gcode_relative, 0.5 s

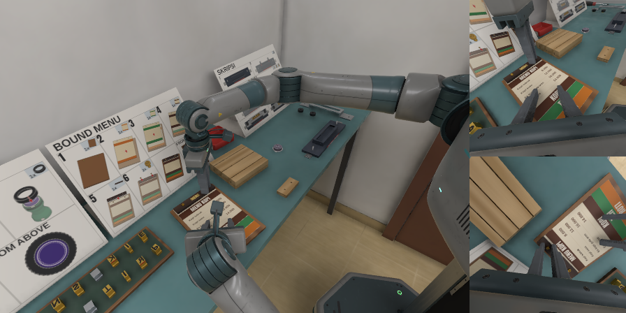R 712 -145 883, 1 0 -100, -5 100 0, 17. L 637 -15 879, 19 -75 -64, -97 -24 0, 50. Base. Camera 489 380 1454, 17 -76 -63, -98 -18 -5

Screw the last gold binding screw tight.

T1 G91 G1 X-0.1 Y0.0 Z0.0 A0.0 B0.1 C-1.0 S0.0
